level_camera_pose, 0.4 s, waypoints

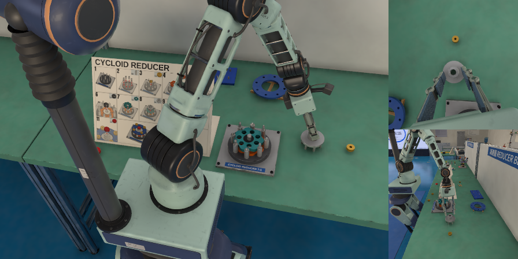R 304 941 844, 34 94 0, 1 0 -100, 49. Base. Camera 1024, -6 74 67, 100 8 0
R576735461534594500501500400049 B500500500

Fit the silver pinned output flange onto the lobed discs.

R576741461534594500501500400041
